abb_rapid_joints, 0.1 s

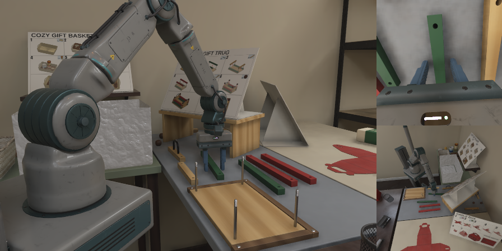R joints 3 44 -11 103 12 34 -58, 563 -100 13, 0 -1 -100, -60 80 -1, 46. Torso joints 606. Base. Camera -310 -475 350, 86 47 -20, 47 -88 -2
MoveAbsJ [3.0,43.7,-10.7,103.1,12.3,34.2,-58.1], vmax, fine, tool0;
g_MoveTo 46.0;
Set_torso [605.7];
Set_base [0.0,0.0,0.0];

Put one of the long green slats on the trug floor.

MoveAbsJ [3.0,43.7,-10.7,103.2,12.3,34.2,-58.1], vmax, fine, tool0;
g_MoveTo 6.0;
